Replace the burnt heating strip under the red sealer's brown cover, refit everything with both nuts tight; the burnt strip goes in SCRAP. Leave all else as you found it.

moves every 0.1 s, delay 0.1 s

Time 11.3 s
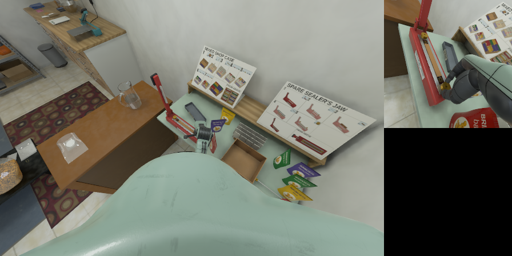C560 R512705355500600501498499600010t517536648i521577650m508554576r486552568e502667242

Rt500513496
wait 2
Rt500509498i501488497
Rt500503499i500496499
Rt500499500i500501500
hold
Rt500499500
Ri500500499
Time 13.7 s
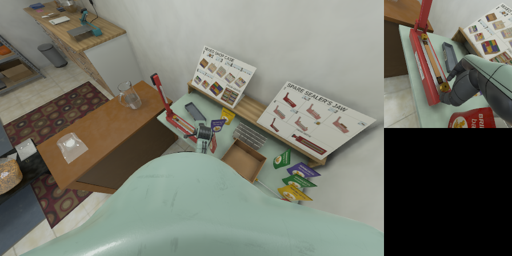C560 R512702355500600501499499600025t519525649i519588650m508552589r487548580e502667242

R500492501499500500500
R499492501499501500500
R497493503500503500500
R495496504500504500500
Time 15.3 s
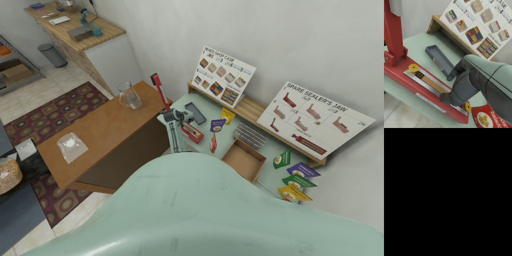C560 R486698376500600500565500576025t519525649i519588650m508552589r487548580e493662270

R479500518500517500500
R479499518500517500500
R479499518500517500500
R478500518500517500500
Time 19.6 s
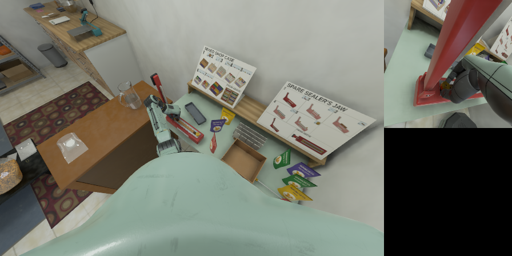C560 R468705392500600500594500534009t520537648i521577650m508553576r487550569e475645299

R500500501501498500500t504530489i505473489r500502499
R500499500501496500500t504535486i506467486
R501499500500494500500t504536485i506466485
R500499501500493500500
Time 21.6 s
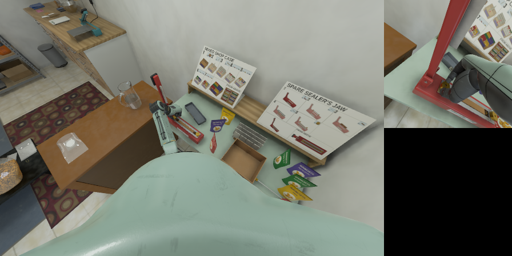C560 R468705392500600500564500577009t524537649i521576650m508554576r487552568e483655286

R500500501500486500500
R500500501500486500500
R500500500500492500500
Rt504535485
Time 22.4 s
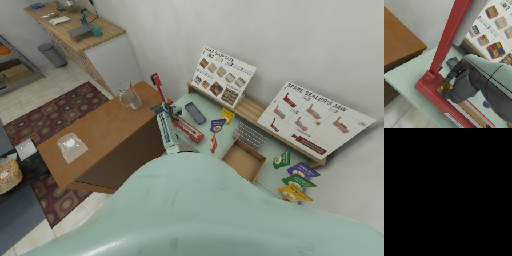C560 R468705392500600500549500587008t517537648i524576650m508554576r487552568e486657283

R501500500500498500500t506533487i502468486
R501500500500492500500t506528490i501473489
R500500500500485500500t505524492i500477491
R500500500500482500500t504522493i500480493
R501500500500482500500t504520494i503481494
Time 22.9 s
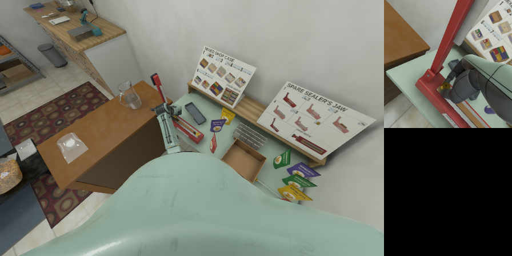C560 R468705392500600500535499594009t519537648i521576650m508554576r487552568e489658280

R501500500500482500500t502519494i502483494
R500500500500482501500t500518495i502484495
R500500500500482501500t498515496i502486496
R500500500500483500500t498513497i502488497
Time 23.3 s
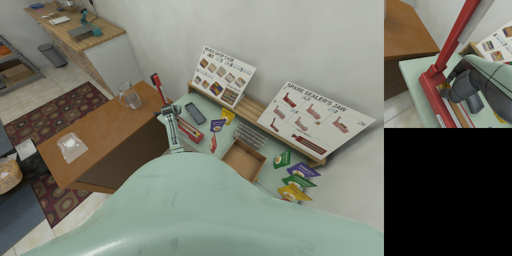C560 R468705392500600500508500600009t523537649i521577650m508554576r487552568e492659279

R499500500500489500500t497507498i501493498r500500499
R500500500
hold
Rt497509498i501491498r500500501
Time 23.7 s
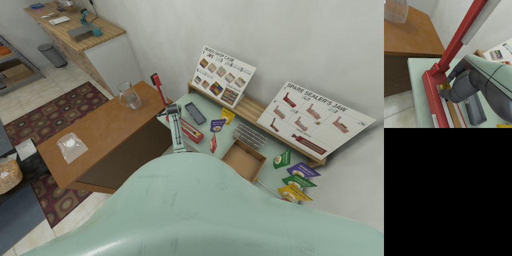C560 R468705392500600500495500600010t522536649i520578650m508554576r487552567e493659279

Rt498511497i502489497
Rt498512497i502488497
Rt498510498i501490498
Rt499503499i500497499
Rt500499500i500501500
hold
Rt500499500i500501500
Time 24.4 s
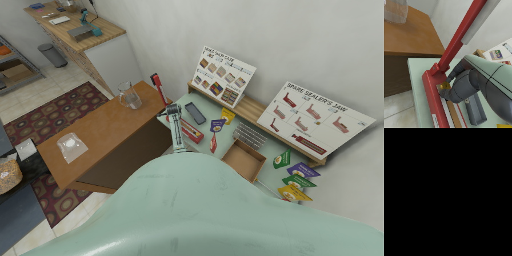C560 R468705392500600500495500600013t522534649i520580650m508554576r487552568e493659279

Rt500499500
Rt500497500i500503500
Rt499492500i499506500m500499504r500498503
Rt498491500i499507500m500498508r500498506
Rm500498509r500499506
Rm499500508r500499507
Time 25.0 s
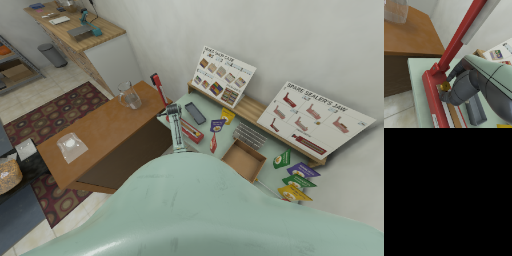C560 R468705392500600500495500600024t520526649i519587650m508551583r487550573e493659279

Rm499501505r500499506
Rm500500503r500499504
Rm500501502r500499502
hold
hold
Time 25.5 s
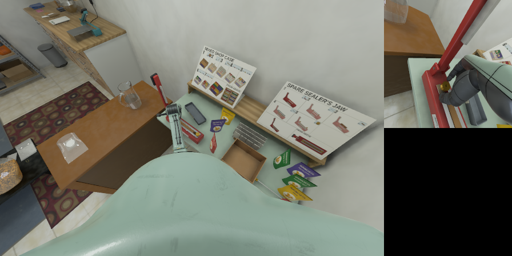C560 R468705392500600500495500600026t520525649i519588650m508552589r487548580e493659279

R500500500500513500500
R500500500500525500500
R499500500500530500500
R499499500500531500500
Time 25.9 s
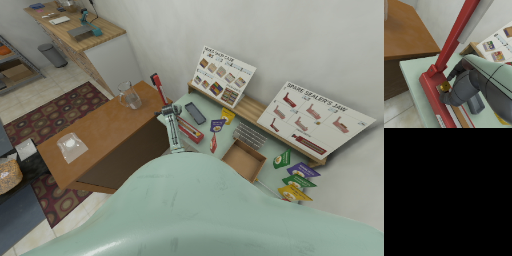C560 R468705392499600500526500597026t520525649i519588650m508552589r487548580e490659280

R500499500500521499500
R500500501500508499500
R500500500
hold
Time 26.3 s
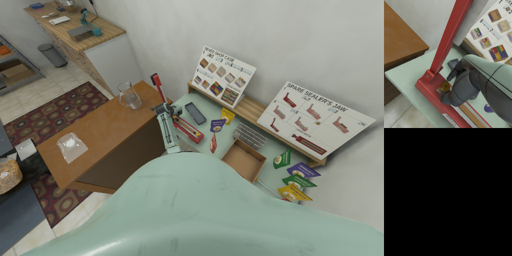C560 R468705392500600500544500590026t520525649i519588650m508552589r487548580e487657282

hold
hold
R496500493
R491499488
R489499492
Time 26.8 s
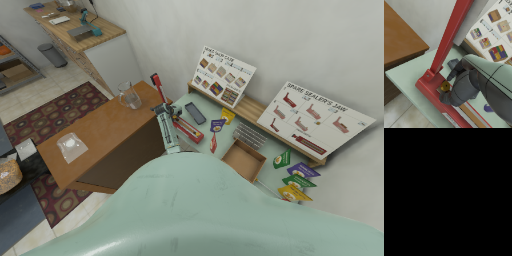C560 R467705390500600500544500590026t520525649i519588650m508552589r487548580e487658280

R487499499
R486500499i501493500
R487500496i502491499
R491500493i501490499
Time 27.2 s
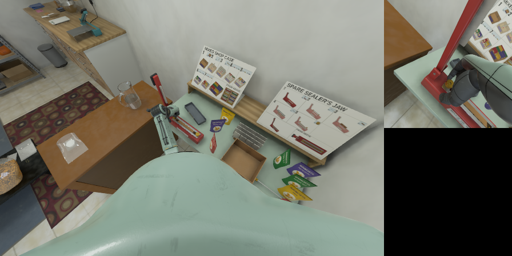C560 R462704389500600500544499590029t520525649i519594651m508553589r487548580e485658280

R495500490i501490499
R500500488i500491499
R504500489i499496499
R508501489
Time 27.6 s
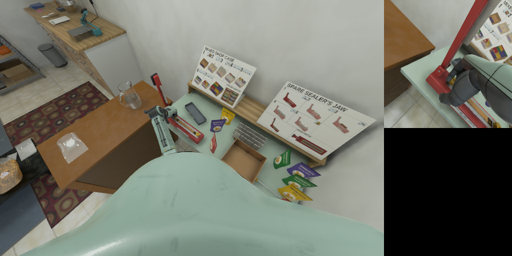C560 R459704385500600501543499590025t520524649i521585650m508553589r487548580e485659277

R512501489i498499500
R514500493i498502501
R514501497i498505501
R513501501i498506501
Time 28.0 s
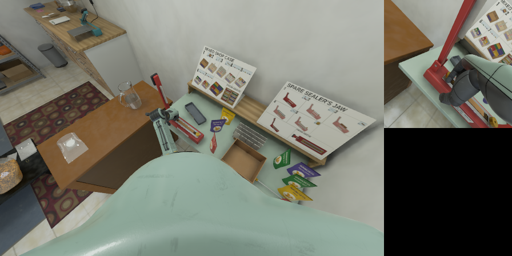C560 R464704382500600501543499590023t520525649i520580649m508553589r487548580e488661274

R512502504i498508501
R510501508i498509501
R507501511i498511501
R501501513i498511501
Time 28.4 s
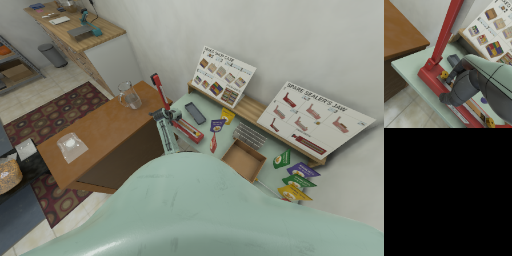C560 R468704383500600500544500590024t520525649i520583650m508553589r487548580e489661275

R497500513i498509500
R493499512
R491500510
R494499505i500498500
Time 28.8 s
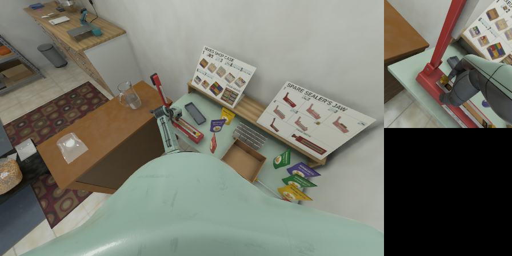C560 R467704388500600500544500590030t520525649i518594650m508553589r487548580e487659279

R498499501i500495500
Ri500494500
Ri500493500
R499500500i500492499
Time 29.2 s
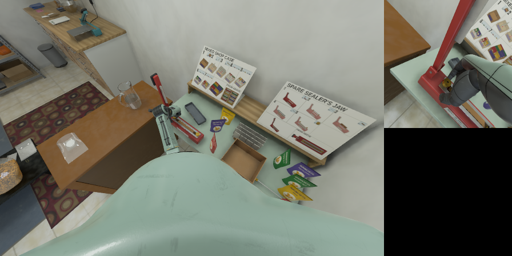C560 R466704389500600500544500590029t520524649i518593650m508553589r487548580e487658279

R494500501i501492499
R489500501i501491499
R486500499i501490499
R487500495i501489499
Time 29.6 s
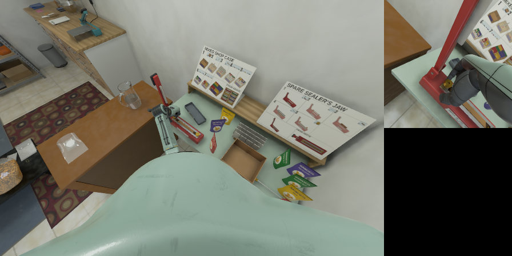C560 R463704389500600500544500590029t520524649i519593650m508553589r487548580e485658280

R491500492i501488499
R495500489i501488498
R500500488
R504500488
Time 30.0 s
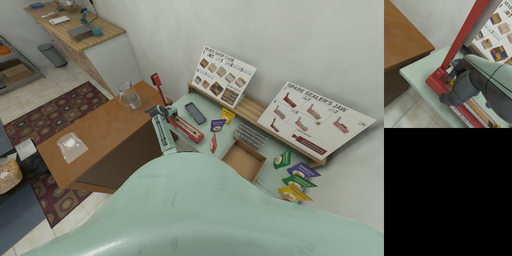C560 R460704386500600500543500590024t520524649i520582649m508553589r487548580e485659278

R507501489i499499500
R510500491i499502501
R512500494i499504501
R513501497i499506501
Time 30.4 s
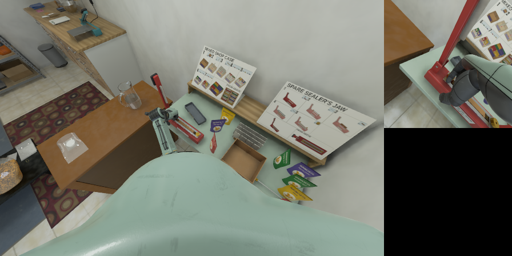C560 R463704382500600501543499590022t520525649i520579649m508553589r487548580e488661274

R512501501i498508501
R512501504i498509501
R509501507i498511502
R505501510i498511502
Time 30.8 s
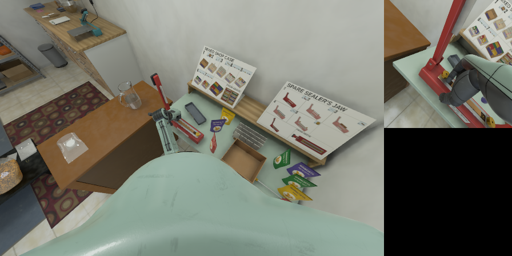C560 R468704382500600500544500590023t520525649i520581649m508553589r487548580e489661274

R501501513i498510501
R497500513i499508500
R492499512
R490500509i500500499
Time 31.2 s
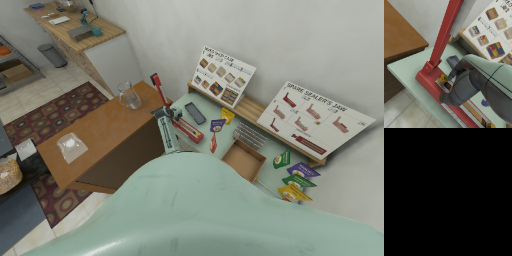C560 R468704387500600500544500590029t520525649i518594651m508553589r487548580e487659278

R489499506i500497500
R488500502i500495500
R487500499i501494500
R488500496i501492499
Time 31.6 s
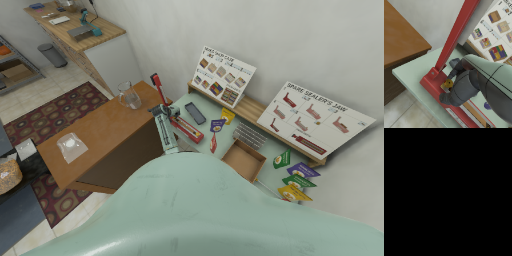C560 R463704389500600500544500590030t520524649i518595650m508553589r487548580e485658280

R492500493i501490499
R495500490i501490499
R499500488i500491499
R504500488i500493499
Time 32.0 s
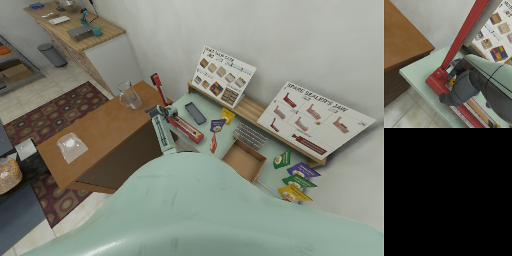C560 R459704386500600500543500590027t520525649i520588650m508553589r487548580e485659278

R509501488i499495499
R512500490
R514500493i498502501
R515501496i498505501
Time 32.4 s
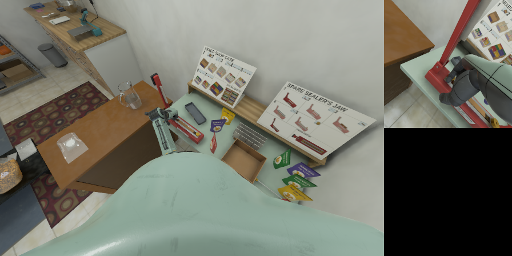C560 R462704382500600501543499590023t520525649i520580649m508553589r487548580e487661274

R513501501i498507501
R512502504i498508501
R510502507i498510502
R507501510i497512502
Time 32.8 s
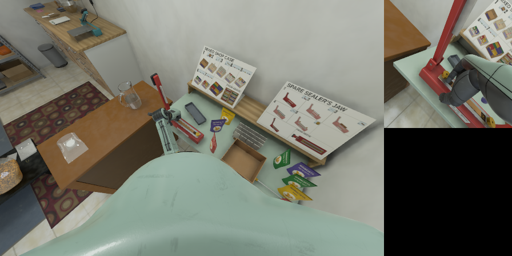C560 R467704382500600500544500590022t520525649i520579649m508553589r487548580e489661274

R502501513i497512501
R497501514i498510500
R492499512
R490499509
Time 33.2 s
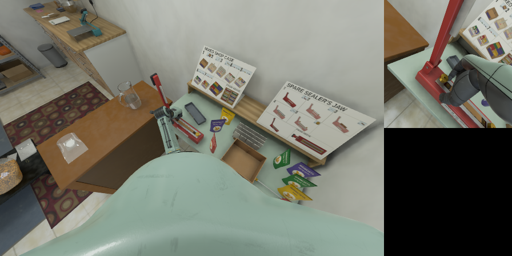C560 R468705387500600500544500590029t520525649i518593650m508553589r487548580e487659278

R489499506i500498500
R489500503i500495500
R493500501i500494500
R497500500i500492500
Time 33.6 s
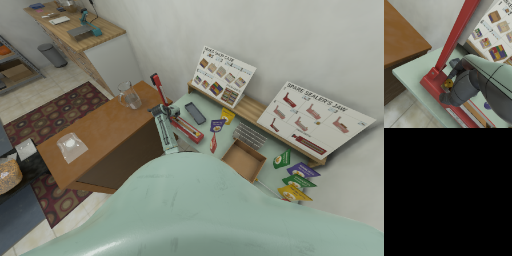C560 R463704389500600500544500590030t520525649i518594650m508553589r487548580e485658280

Ri501492499
Ri501491499
Ri501491499
R495500497i501490499
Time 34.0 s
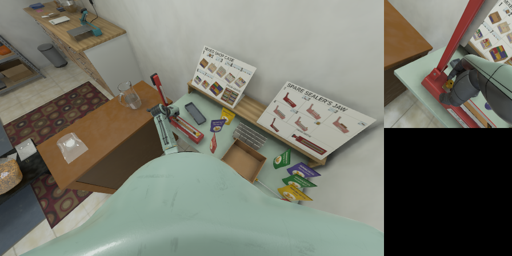C560 R463704389500600500544500590029t520524649i519592650m508553589r487548580e485658280

R491500495
R492500492i501489498
R495500489i501490498
R500500488
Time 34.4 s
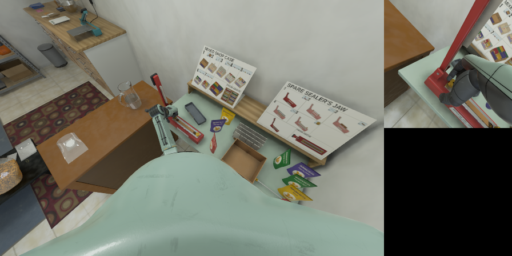C560 R460704387500600500543500590026t520524649i520586649m508553589r487548580e485658279

R504500488i499496500
R507500489i499500501
R510500491i499502501
R512501495i499504501
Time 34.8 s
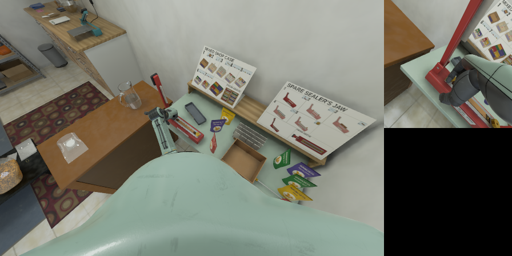C560 R461704383500600501543499590022t520525649i520579649m508553589r487548580e487660275

R513501497i498506501
R513501501i498508501
R512501504i498510501
R509501508i498511501
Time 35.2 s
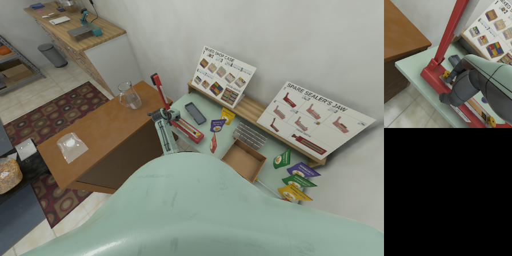C560 R467704382500600501543499590022t520525649i520579649m508553589r487548580e489661274

R505501511i498512501
R501501512i498511501
R497500513i498507500
R492499512
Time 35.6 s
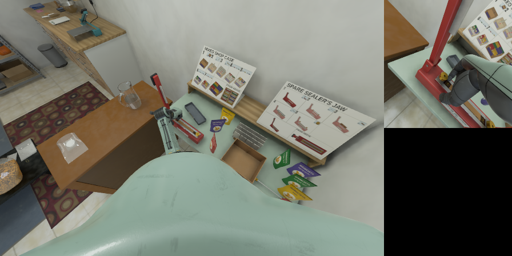C560 R468704385500600500544500590029t520525649i519592650m508553589r487548580e488660277

R490500509i500499500
R489500506i500497500
R488500503i500495500
R488499499i500494499
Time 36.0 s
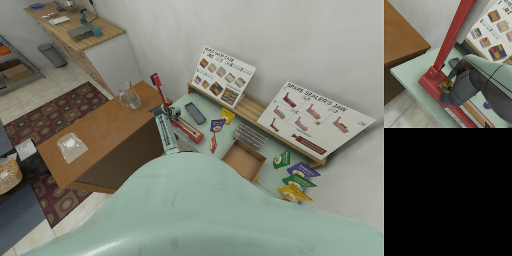C560 R464705389500600500544500590030t520525649i518595650m508553589r487548580e486658280

R488499496i501492499
R491500493i501491499
R495500490i501490499
R499500488i501490499
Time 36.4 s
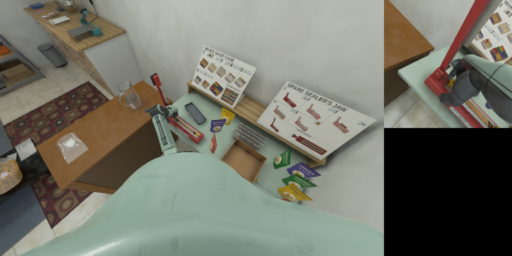C560 R460704387500600500543500590029t520524649i519592650m508553589r487548580e485658279

R504500487i500492499
R509501488
R512501490i498499500
R514501493i498502501
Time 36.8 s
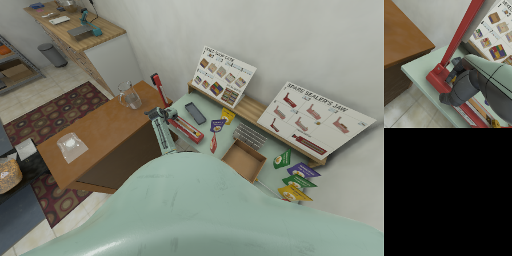C560 R461704383500600501543499590023t520524649i521580649m508553589r487548580e487660275

R515501496i498505501
R514501500i498507501
R513502504i498509501
R510502508i497511502
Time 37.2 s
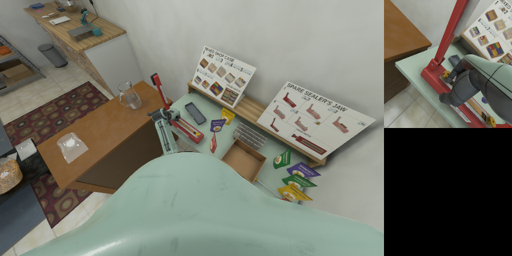C560 R466704382500600501543499590022t520525649i521579649m508553589r487548580e489661273

R506501511i497513502
R501501513i497513501
R497501513i498510500
R493500511
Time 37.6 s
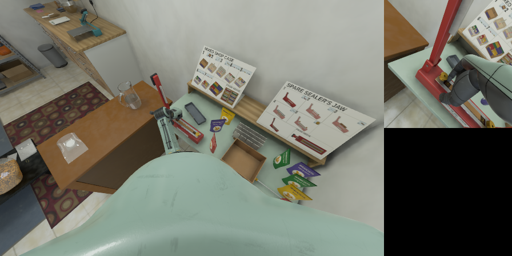C560 R468704386500600500544500590028t520525649i519592651m508553589r487548580e488660277

R492499510i499500500
R498499512i500497500
R505500513i500495500
R505500509i501494500
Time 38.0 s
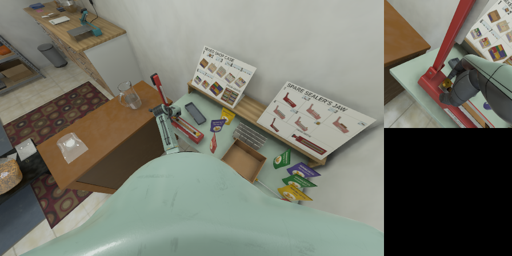C560 R467705391500600500544500590029t520524649i518593651m508553589r487548580e487657282

R502500503
hold
hold
Rt500502500i500496500
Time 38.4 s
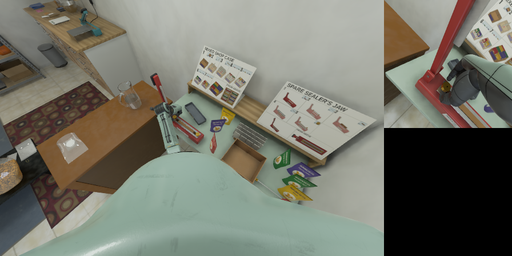C560 R468704392500600500544500590027t520525649i519589651m508553589r487548580e487657282

R500500500t500505500i501492500
Rt500505500i501492500
Rt500505500i501492500
Rt500505500i501492500
